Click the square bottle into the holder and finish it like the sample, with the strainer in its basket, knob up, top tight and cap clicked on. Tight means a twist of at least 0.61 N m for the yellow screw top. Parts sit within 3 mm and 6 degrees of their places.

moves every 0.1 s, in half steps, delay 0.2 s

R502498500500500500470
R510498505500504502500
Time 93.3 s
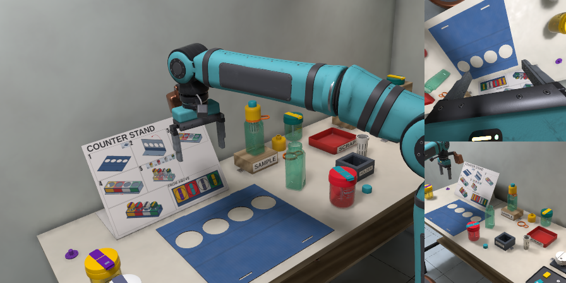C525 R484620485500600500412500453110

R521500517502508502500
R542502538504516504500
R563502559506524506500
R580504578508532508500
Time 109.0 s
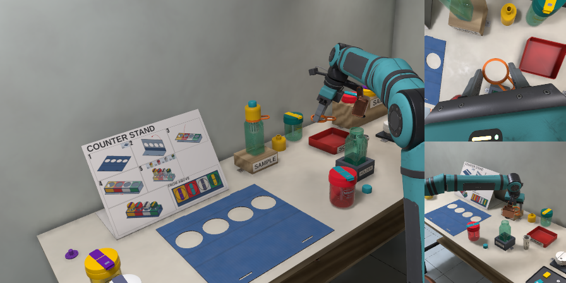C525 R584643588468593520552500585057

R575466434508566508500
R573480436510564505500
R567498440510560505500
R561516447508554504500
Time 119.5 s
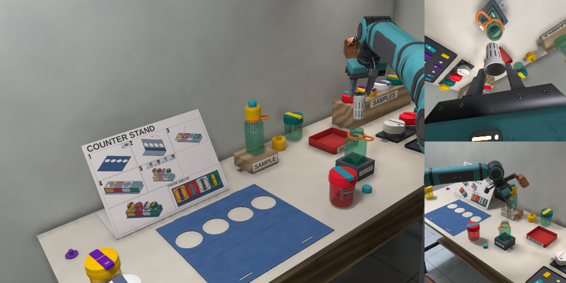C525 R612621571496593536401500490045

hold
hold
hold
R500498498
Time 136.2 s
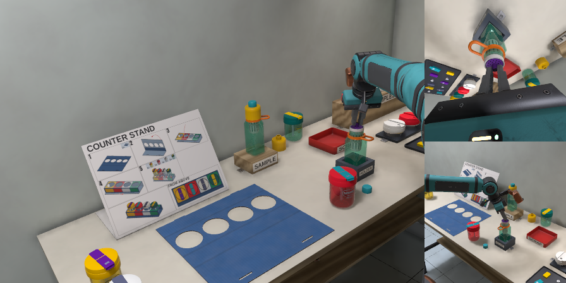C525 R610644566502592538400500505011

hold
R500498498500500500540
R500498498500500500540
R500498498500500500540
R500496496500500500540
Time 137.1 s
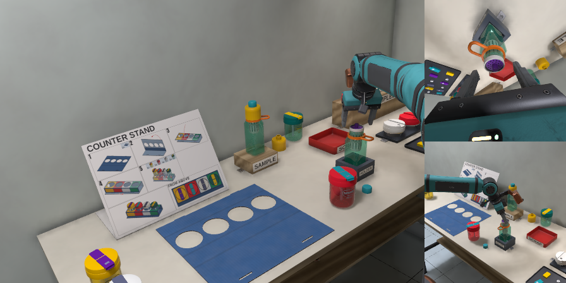C525 R610644566502592538400500505076

R490464507500510506500
R477444521501526514500
R462436538501542522500
R445444555500560530500
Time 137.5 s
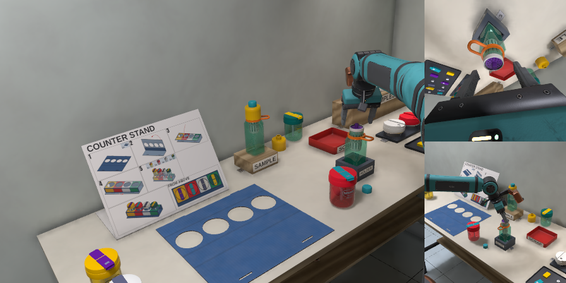C525 R609642567502592538400499507076

R433462566498574538500
R426484574498584542500
R424502576496586544500
R424514578496588544500
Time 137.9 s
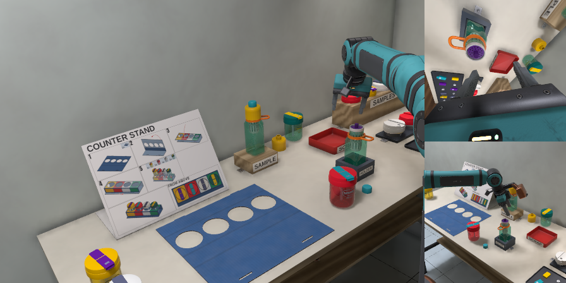C525 R602633575499592538408484536076

R422522576494588544500
R422530576494588544500
R422534576492588544500
R424538576490588543500
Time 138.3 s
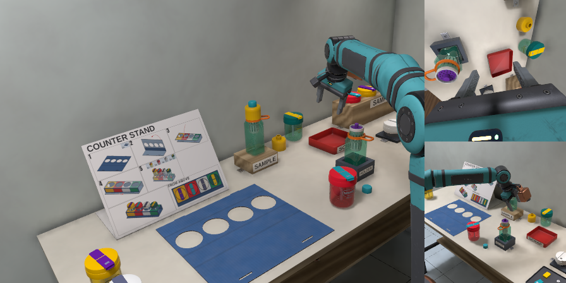C525 R590635588495592538442466575076

R422538576488588543500
R422540578488588543500
R422544576488588543500
R422548576486586543500
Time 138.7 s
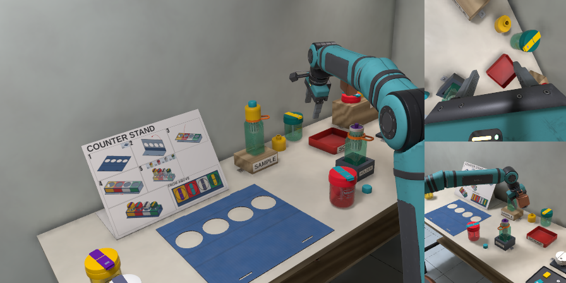C525 R578641601491592537495463593076

R424552576486586543500
R424560576484586543500
R426572574484584541500
R433584566484576535500
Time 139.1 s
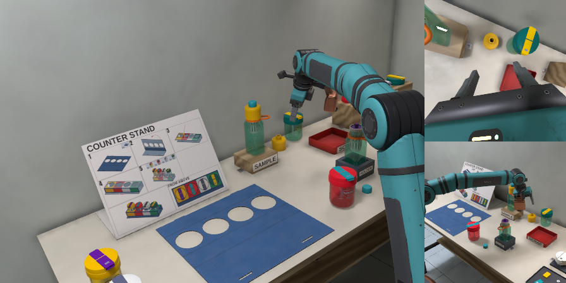C525 R567648613487592536542472587076

R447592555485562529500
R462584534491542520500
R479566519495524512500
R490536505
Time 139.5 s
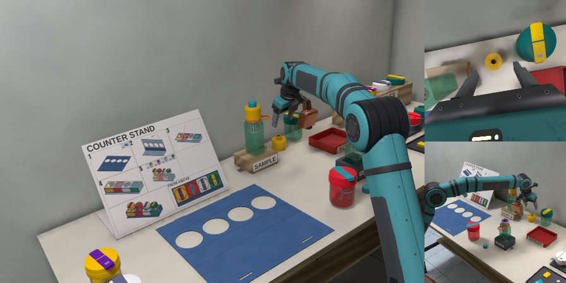C525 R554663626483592534583494556076

R498518500
hold
hold
hold
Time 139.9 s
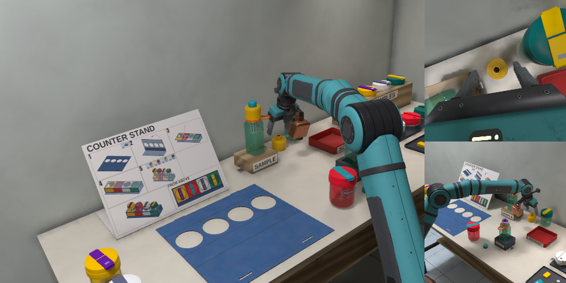C525 R552672629482592534588500547076

R498512498
R498532498
R498558498
R500574500502500500500
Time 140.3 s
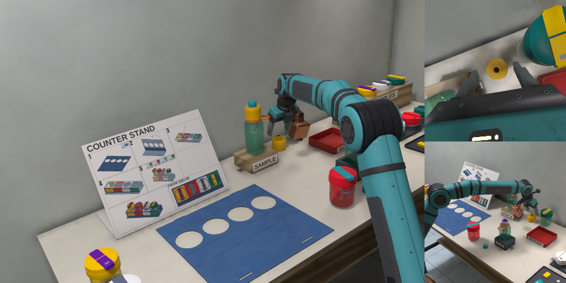C525 R552672629482592534588500547076

R500574498
R500560498
R500536496
R500516496
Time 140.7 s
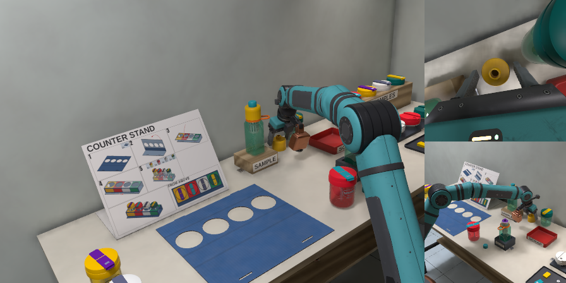C525 R552685629482592535588500547076

hold
hold
hold
R500496498500500500469
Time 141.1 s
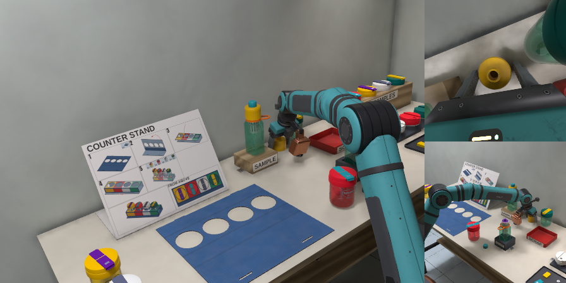C525 R552688629482592535588500547076

hold
hold
hold
R500494498
R502478496
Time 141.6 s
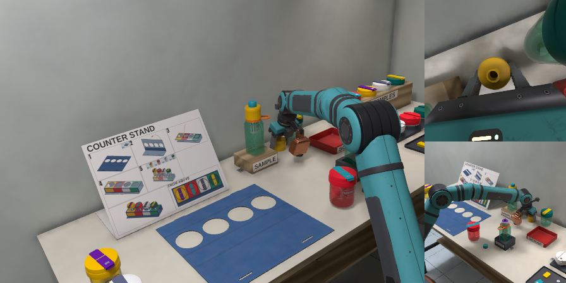C525 R552688629482592535588500547057

R506456492
R517424479500502500500
R530400464500504500500
R545386450500506500500
R557384437500508500500
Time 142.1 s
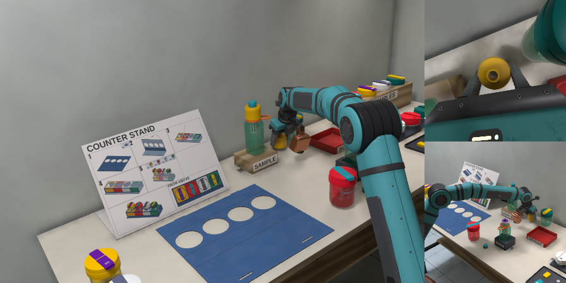C525 R553683628482592535588500547057

R564388429500508500500
R570392422500508500500
R576396420500508500500
R578400416500510500500
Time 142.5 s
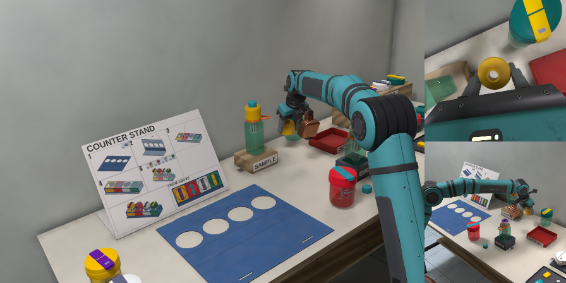C525 R561665619483592535590500543057

R580404414500510498500
R579406412500510498500
R579410412500510498500
R583414409498512500500
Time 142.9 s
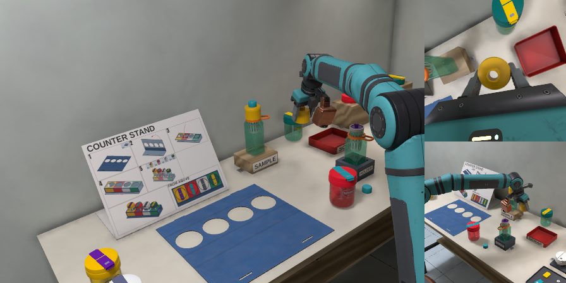C525 R573649606485592536592500538057

R585420407500512500500
R589428403500512500500
R593444399500512500500
R595462397500512500500
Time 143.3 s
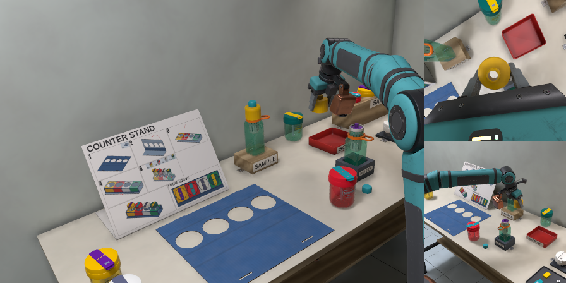C525 R587635592487592537594500533057

R589494401498512500500
R579522412498510498500
R557542435498508498500
R536546458
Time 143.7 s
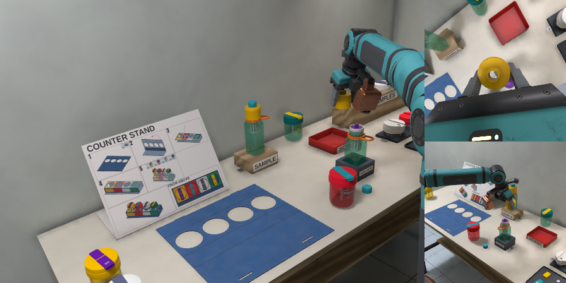C525 R602628575489592538596501526057

R517534479
hold
hold
R500498496
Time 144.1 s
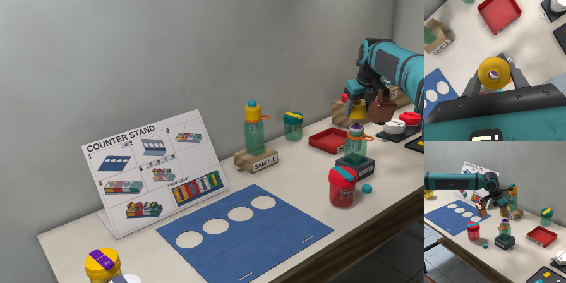C525 R609635567491592538597500523057

R500498496
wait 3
R500508496502502500500
R500520496
R500532496
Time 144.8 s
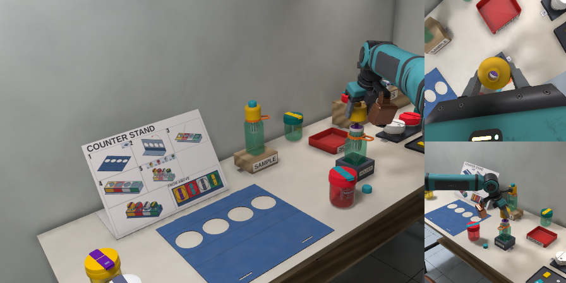C525 R610636566491592537597500523057

R498536498
R498538498
R498538498
R500534496
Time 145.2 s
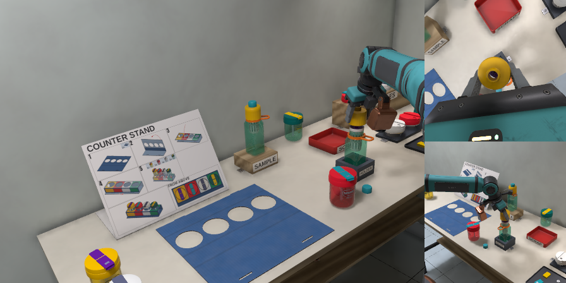C525 R610641566491592538597500522057

R500528496
R500518496
hold
hold
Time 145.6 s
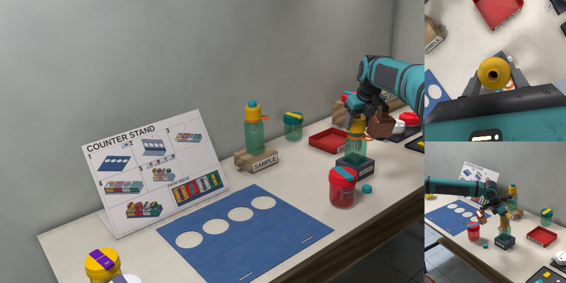C525 R609647566491592538597500522057

hold
R498498496500500500513
hold
hold
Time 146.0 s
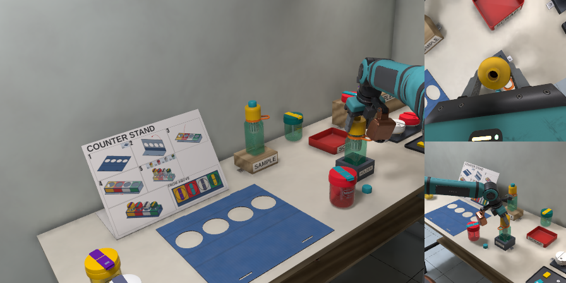C525 R610649566492592538598500522057

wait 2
R500496498496500500500
R500498496490500499500
R500498496482500495500
R500500496474500493500
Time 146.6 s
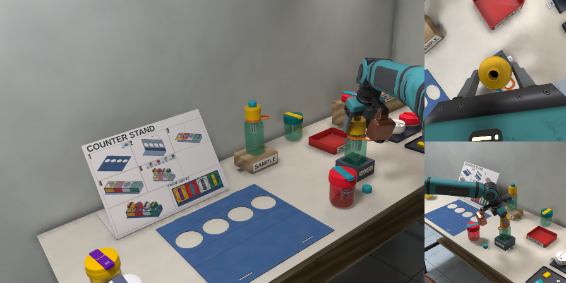C525 R609649566491592538598500522070

R500500496468500492500
R502500496463500490500
R500500496463500490500
R500498494466500492500
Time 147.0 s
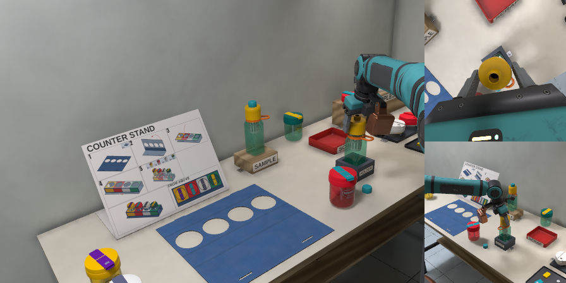C525 R610649566494596526597500522070

R500498494472500493500
R500498496478492495500
R500498496488454495500
R500498498494410496500
